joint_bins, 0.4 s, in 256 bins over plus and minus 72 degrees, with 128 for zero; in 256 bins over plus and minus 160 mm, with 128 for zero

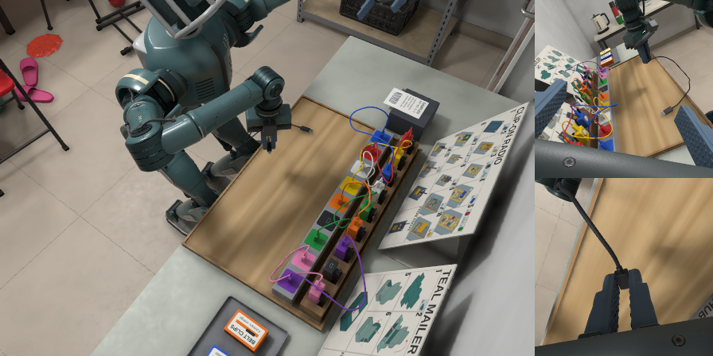R joints 127 37 -101 109 -63 94 -58, 393 -138 126, 6 -5 -100, 80 60 1, 12. L joints 110 58 -86 61 -11 96 -105, 477 287 305, -7 -98 -19, -77 18 -61, 110. Torso joints 205. Base. Camera 774 -768 1081, -29 47 -84, 85 52 0

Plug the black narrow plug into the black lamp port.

133 155 126 120 140 131 148 0 128 128 128 128 128 128 128 255 128 128 128 128
